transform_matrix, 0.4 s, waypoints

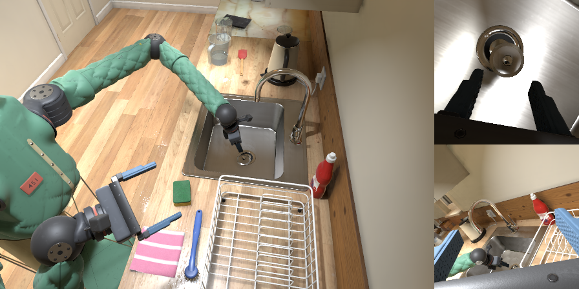R 650 -141 604, 74 67 -7, 60 -71 -38, 110. L 776 433 119, 30 8 -95, 25 -97 0, 55. Camera 819 -440 1130, -11 64 -76, 99 16 -1
right matrix: 0.302 0.601 0.740 0.650 -0.233 -0.706 0.669 -0.141 0.924 -0.375 -0.073 0.604; gripper: 0.110
left matrix: 0.919 0.255 0.302 0.776 0.241 -0.967 0.084 0.433 0.313 -0.005 -0.950 0.119; gripper: 0.055

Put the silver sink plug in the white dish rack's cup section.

right matrix: 0.301 0.602 0.740 0.649 -0.234 -0.705 0.669 -0.141 0.924 -0.375 -0.071 0.604
left matrix: 0.917 0.254 0.306 0.790 0.240 -0.967 0.083 0.433 0.317 -0.003 -0.948 0.096
